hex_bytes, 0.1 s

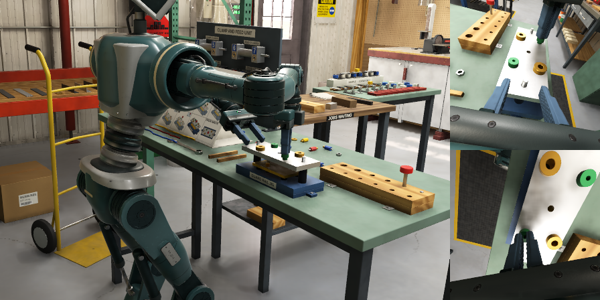R 183 388 1362, 1 100 0, 40 0 92, 7. L 102 403 1521, 51 48 -71, -81 1 -58, 50. Base. Camera 506, 1 28 96, 100 -3 0

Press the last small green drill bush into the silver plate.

7FA7FE837800800800EC58008008008008008008C4800800800
